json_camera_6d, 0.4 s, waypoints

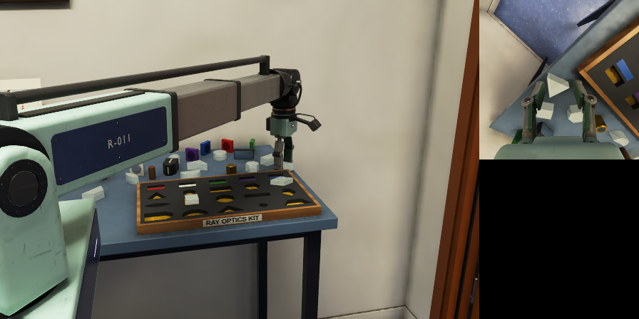R 123 8 1303, 2 94 33, -50 29 -82, 52. Base. Camera 462, -2 -94 -33
{"arm": {"position": [0.123, 0.008, 1.303], "rotation": [0.867, 0.146, -0.477, -0.499, 0.293, -0.816], "gripper": 0.052}, "base": [0.000, 0.000, 0.000]}

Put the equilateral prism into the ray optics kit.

{"arm": {"position": [0.123, 0.008, 1.303], "rotation": [0.867, 0.146, -0.477, -0.499, 0.293, -0.816], "gripper": 0.013}, "base": [0.000, 0.000, 0.000]}
